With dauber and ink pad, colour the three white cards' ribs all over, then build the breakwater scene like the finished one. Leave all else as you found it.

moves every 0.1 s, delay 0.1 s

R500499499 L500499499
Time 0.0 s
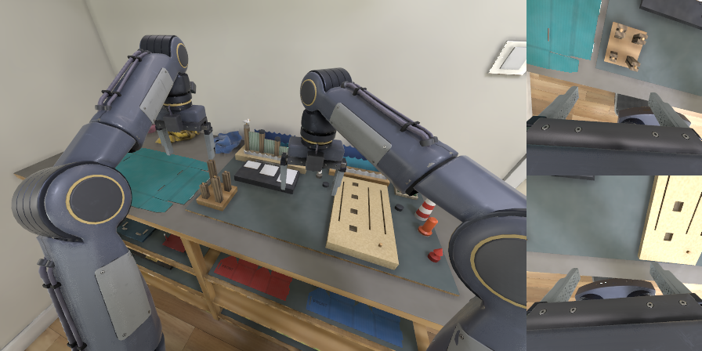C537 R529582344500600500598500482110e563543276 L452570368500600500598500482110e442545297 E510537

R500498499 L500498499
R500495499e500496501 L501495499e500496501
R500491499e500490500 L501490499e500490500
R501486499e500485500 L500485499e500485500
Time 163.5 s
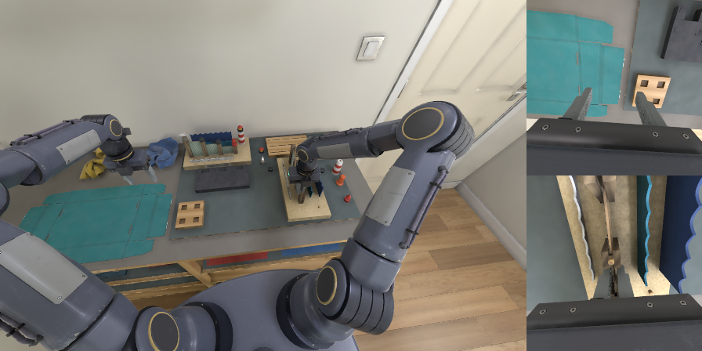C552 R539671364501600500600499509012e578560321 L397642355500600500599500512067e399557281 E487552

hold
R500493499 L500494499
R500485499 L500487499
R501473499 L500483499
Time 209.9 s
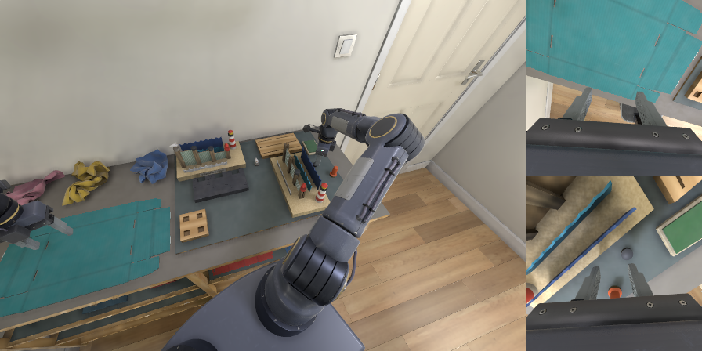C551 R565671410498600501533500594043e576576338 L356636303500600500587500550067e389555235 E464551

R503518514500496498500
R502508507
hold
hold
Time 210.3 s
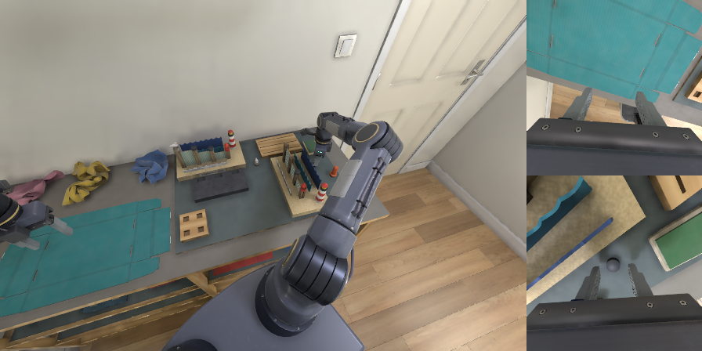C551 R566678416500600500528500596043e573586345 L357636303500600500587500550067e389555235 E464551

hold
hold
R500505498500499500500
R499510497
R499513497
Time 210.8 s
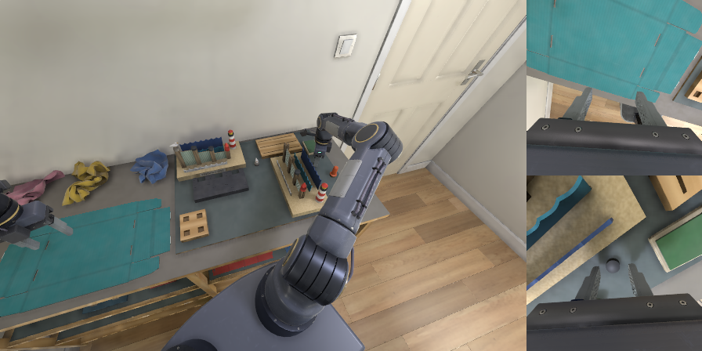C551 R566680416500600500528500596043e573587345 L357636303500600500587500550067e389555235 E464551

R500511498
R500507498
hold
hold
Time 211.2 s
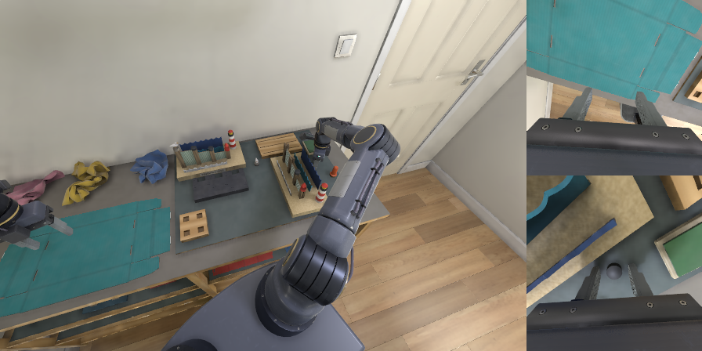C551 R565684416500600500528500596043e574589346 L357636303500600500587500550067e389555235 E464551

R500498499500500500476
R500499499
R500499499
hold
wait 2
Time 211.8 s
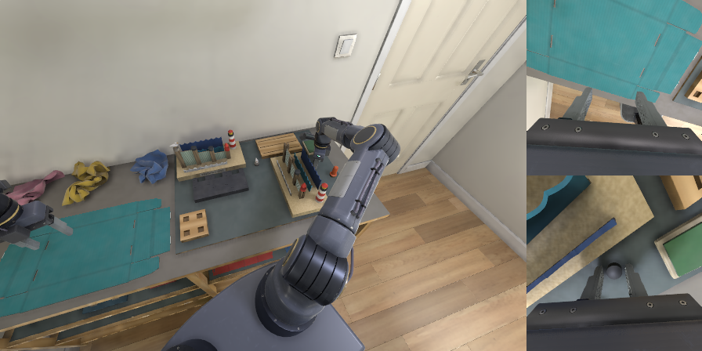C551 R565684416500600500528500596026e574589346 L357636303500600500587500550067e389555235 E464551

hold
hold
R500497499500500500495
R500489499
R499477499
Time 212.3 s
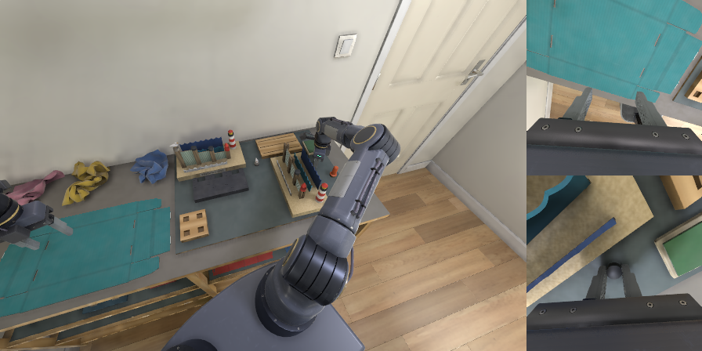C551 R566683416500600500528500596023e574589346 L357636303500600500587500550067e389555235 E464551

R494463496501502500500
R488453493500503500500e497472488
R480449490500504500500e495470487
R474453488500505500500
